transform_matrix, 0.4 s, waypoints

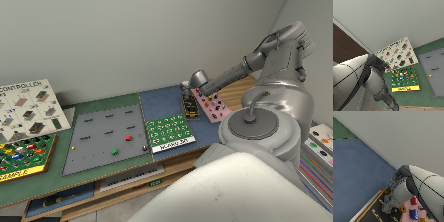R 548 -568 59, -1 0 -100, 95 -30 -1, 14, tips 16 29 122, 18 72 124, 7 47 80, -11 44 71. L 579 344 417, 0 0 -100, -100 0 0, 104, tips 9 10 133, 25 -112 135, 6 -113 135, -11 -113 131. Base. Head -39 48. Camera 115 -51 644, 51 -42 -75, -63 -77 0
right matrix: 0.299 0.954 -0.010 0.548 0.954 -0.299 -0.002 -0.568 -0.005 -0.009 -1.000 0.059; gripper: 0.014; thumb: 0.016 0.029 0.122; index: 0.018 0.072 0.124; middle: 0.007 0.047 0.080; ring: -0.011 0.044 0.071
left matrix: 0.000 -1.000 -0.003 0.579 -1.000 0.000 -0.002 0.344 0.002 0.003 -1.000 0.417; gripper: 0.104; thumb: 0.009 0.010 0.133; index: 0.025 -0.112 0.135; middle: 0.006 -0.113 0.135; ring: -0.011 -0.113 0.131
base: 0.000 0.000 0.000
head: -0.686 0.844

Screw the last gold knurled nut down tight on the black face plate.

right matrix: -0.565 0.825 -0.006 0.549 0.825 0.565 0.000 -0.569 0.004 -0.005 -1.000 0.060; thumb: 0.016 0.030 0.122; middle: 0.007 0.047 0.079
left matrix: 0.001 -1.000 -0.003 0.580 -1.000 -0.001 -0.001 0.344 0.001 0.003 -1.000 0.417
head: -0.684 0.844
